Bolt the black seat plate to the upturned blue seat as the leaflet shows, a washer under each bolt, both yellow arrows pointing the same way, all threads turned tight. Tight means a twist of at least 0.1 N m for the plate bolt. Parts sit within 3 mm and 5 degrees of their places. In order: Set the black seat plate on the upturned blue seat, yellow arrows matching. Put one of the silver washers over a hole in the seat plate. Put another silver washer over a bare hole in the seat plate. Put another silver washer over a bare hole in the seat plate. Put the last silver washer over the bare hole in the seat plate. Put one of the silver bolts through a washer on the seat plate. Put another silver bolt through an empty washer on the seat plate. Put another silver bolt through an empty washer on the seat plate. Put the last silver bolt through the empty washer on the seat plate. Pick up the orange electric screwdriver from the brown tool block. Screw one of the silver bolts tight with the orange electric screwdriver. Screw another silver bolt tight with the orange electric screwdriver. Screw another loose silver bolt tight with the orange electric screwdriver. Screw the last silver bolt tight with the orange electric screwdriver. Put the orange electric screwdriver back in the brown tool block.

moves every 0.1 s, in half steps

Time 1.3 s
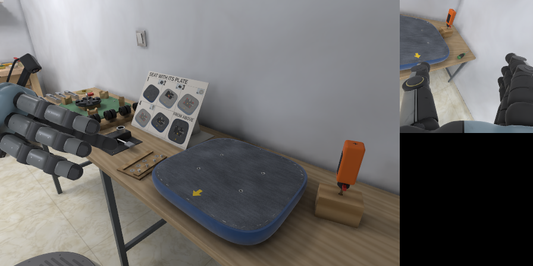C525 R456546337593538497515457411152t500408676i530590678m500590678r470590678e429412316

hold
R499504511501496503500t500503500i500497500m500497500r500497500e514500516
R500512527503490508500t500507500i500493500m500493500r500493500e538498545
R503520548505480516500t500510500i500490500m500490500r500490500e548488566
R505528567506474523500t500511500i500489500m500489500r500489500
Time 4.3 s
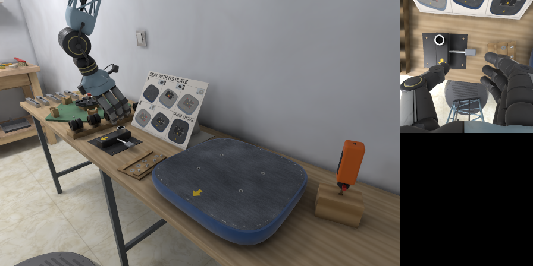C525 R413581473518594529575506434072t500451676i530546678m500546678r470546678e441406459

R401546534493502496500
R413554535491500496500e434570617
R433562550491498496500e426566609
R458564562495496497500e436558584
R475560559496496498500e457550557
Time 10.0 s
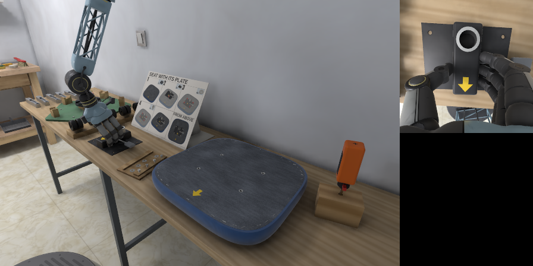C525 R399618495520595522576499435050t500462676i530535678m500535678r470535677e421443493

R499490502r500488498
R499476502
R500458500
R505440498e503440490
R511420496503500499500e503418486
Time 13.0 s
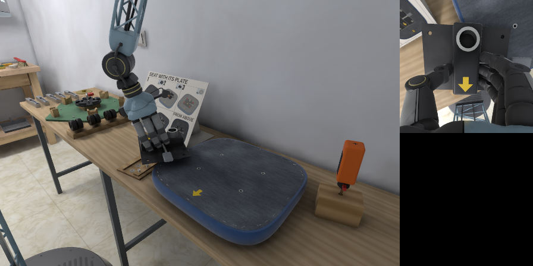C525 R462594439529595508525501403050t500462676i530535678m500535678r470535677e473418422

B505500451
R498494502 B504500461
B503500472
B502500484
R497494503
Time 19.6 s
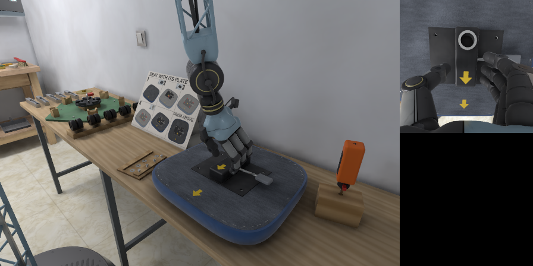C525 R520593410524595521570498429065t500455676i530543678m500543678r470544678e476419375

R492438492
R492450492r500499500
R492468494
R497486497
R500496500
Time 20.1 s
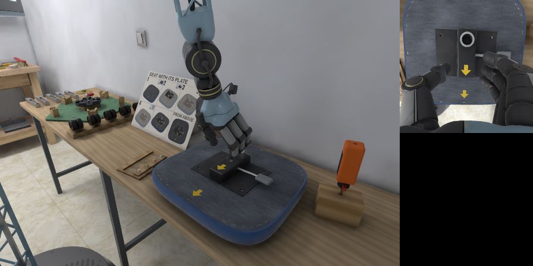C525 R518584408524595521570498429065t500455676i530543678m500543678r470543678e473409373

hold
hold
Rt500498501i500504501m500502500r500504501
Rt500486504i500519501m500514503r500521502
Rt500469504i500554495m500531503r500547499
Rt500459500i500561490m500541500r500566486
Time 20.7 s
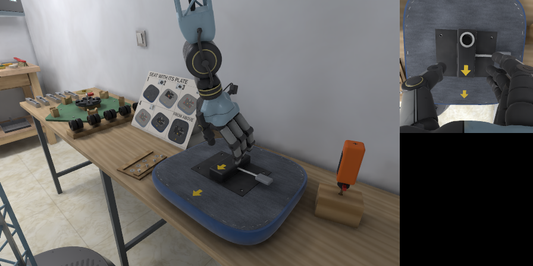C525 R518584408524595521570498429102t500437680i530575680m500563682r470573681e473409373

Rt500467498i500561479m500534497r500560479
Ri500532484m500521496r500531486
Rt500489498i500516489r500516489
Rt500493498i500508493r500508493
Ri500506495
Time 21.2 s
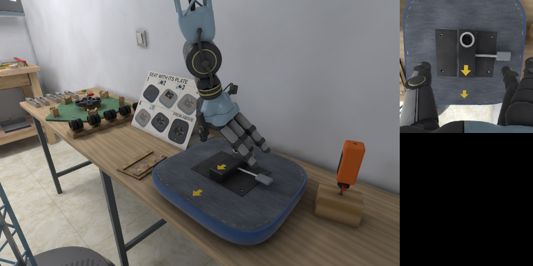C525 R518584408524595521570498429152t500408677i530621660m500590678r470622660e473409373

R497494503t500502499m500496500
R490484509t500506499m500493500
R480482516t500510499m500490500
R471490523500502500500t500510499m500490500
R468498526502508499500t500509500m500489500
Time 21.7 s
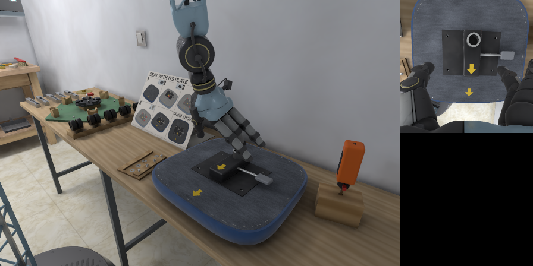C525 R514582411524595521570498429139t500417676i530625657m500580678r470625657e472406376

R468500528502512499500t500508500m500489500
R466502528502514501500t500507500m500489500e503490547
R466504528503518503500t500506500m500489500e503494547
R466506528503520503500t500506500m500489500e503498541
R466506526503520503500t500507500m500489500e503498534
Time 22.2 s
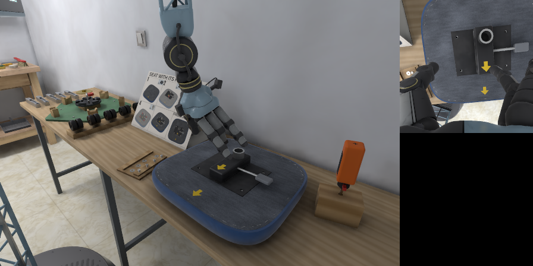C525 R506583418526594520559501419113t500427677i530625657m500563678r470625657e473404386

R467504524503520503500t500508500m500489500e503500532
R470504525503522503500t500509499m500489500e502502531
R470506525503522503500t500509499m500488498
R472506525503522503500t500509499m500488493
R471506523505520503500t500509500m500488489
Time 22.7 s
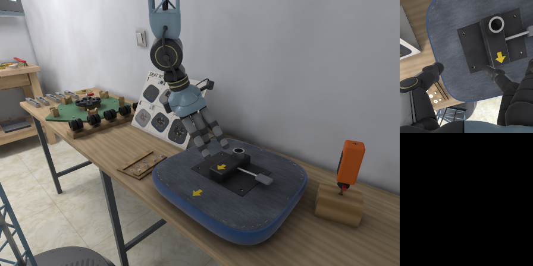C525 R498584425527595517541505409081t500439676i530625657m500544674r470625657e473405394

R473506522505520503500t500509500m500489485
R471508523503520503500t500510500m500490488
R473508524503522503500t500510498m500490492
R473506524503522503500t500511493m500490497
R475506522505520505500t500511488m500491499
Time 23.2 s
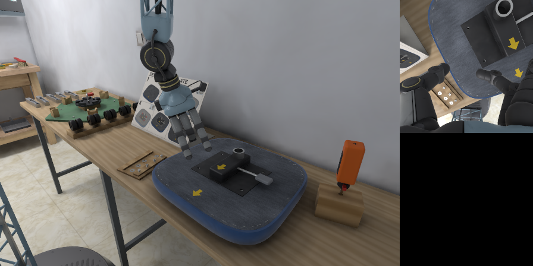C525 R491586431528595516523509403050t500454672i530625657m500528660r470625657e474407398

R472508520505520505500t500511484m500495500
R472510520505520503500t500510487m500495500
R473510524503520503500t500509492m500495500
R475510522504522505500t500508497m500496500
R475510522505522505500t500507500
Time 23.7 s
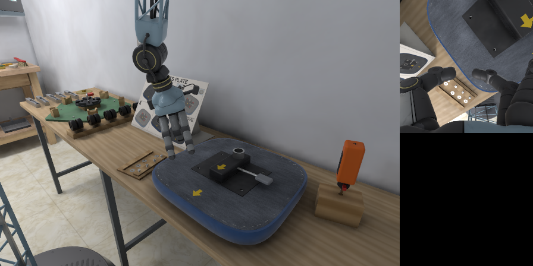C525 R484588437527595514504514401029t500469657i530625657m500521660r470625657e475410401

R472510520505520505500t500506501
R472510520504520505500t500506501
R473512522504520505500
R473514524504520505500t500505500
R475514522504520507500t500500499i500499501m500498499r500499501
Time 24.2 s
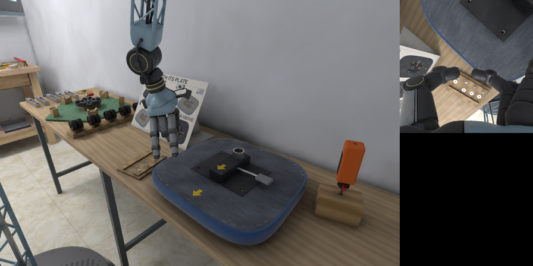C525 R477591442525596513485517403021t500476658i530625657m500520660r470625657e476414403

R475514522502520508500t500500499i500495505m500497499r500494505
R473514522501520510500t500502500i500500499m500500501r500501500e500512531
R473514524501520510500t500502500i500499500m500498500r500499500e499510535
R475516523501518510500i500503497m500502501r500503497
R475518522499518511500t500501500m500501500
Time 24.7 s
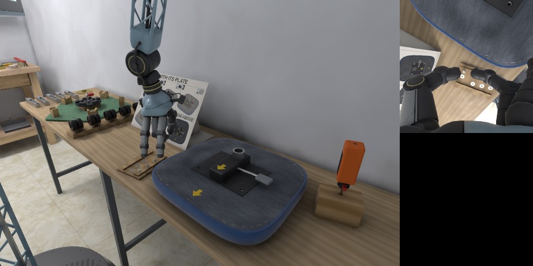C525 R471595448519598510467516407019t500477658i530623657m500519660r470623658e477418409

R475520522499518511500
R473522524497518511500
R473522524497516513500
R475524522496514514500
R477526521495514512500
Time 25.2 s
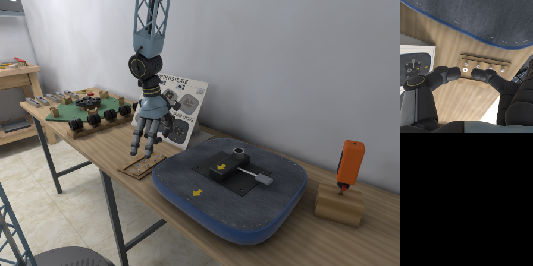C525 R464601453509599506452509413019t500477658i530625657m500520660r470624657e476422420

R477528521495512512500
R477528521494510510500
R478530519494506510500
R480532516494504508500
R483534515495502505500
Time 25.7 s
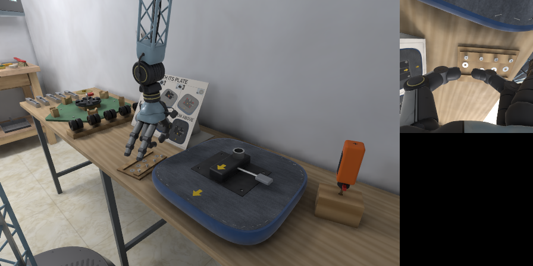C525 R458609458501600501446501416019t500477658i530625657m500520660r470624657e473427436

R485538513
R486536510499500502500
R488530508
R491520507
R497510503
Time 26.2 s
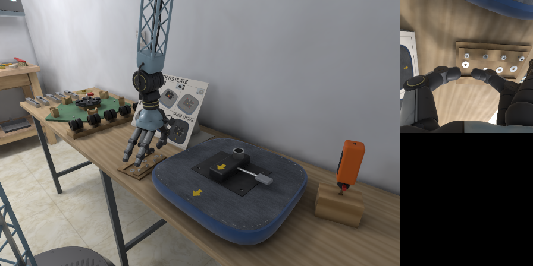C525 R455617461500600500445500416019t500477658i530625657m500520660r470624657e472435442

hold
hold
hold
R500504500500506500500
R498510501500512500500
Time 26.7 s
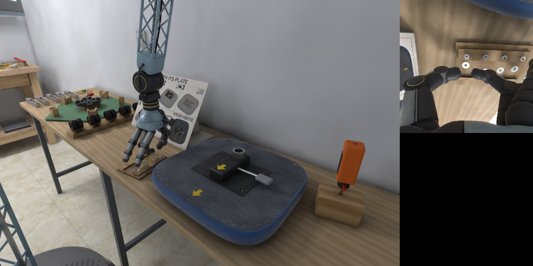C525 R456617461500600500444500417019t500477658i530625657m500520660r470624657e472435441

R498516501500518500500
R499520502502522499500
R499522502502520499500
R498524501500514500500
R499518502500508500500
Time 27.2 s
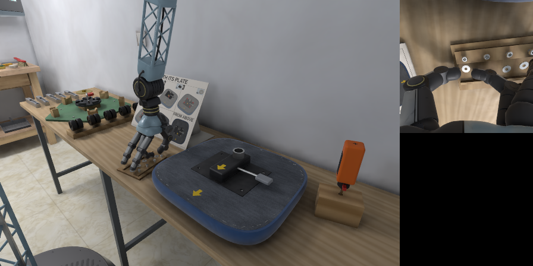C525 R455622461500600500432500427019t500477658i530625657m500520660r470624657e475442437

R498514501
hold
hold
hold
hold
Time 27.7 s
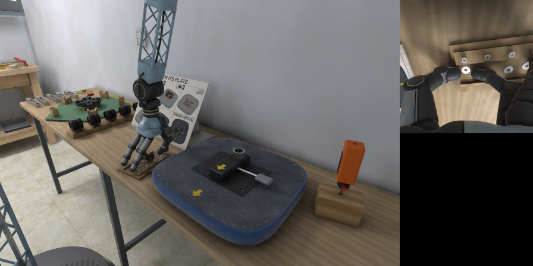C525 R455624461500600500431500428019t500477658i530625657m500520660r470624657e475444436

Rt500503500m500497500
Rt500505500m500495500
hold
Rt500504500m500495500
Rt500503500m500495500
Rt500503500
